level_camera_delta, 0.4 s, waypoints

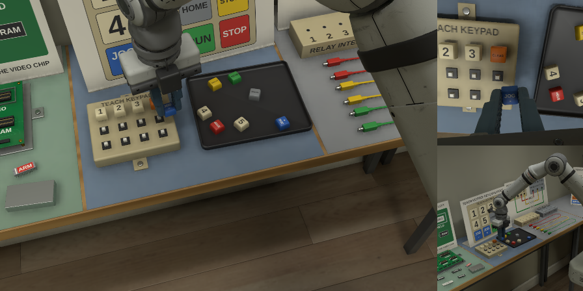R -94 612 513, 1 100 0, 91 -1 40, 19. Camera 685, -1 82 57, 100 2 0

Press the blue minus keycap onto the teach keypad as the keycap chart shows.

R415505460500515501482
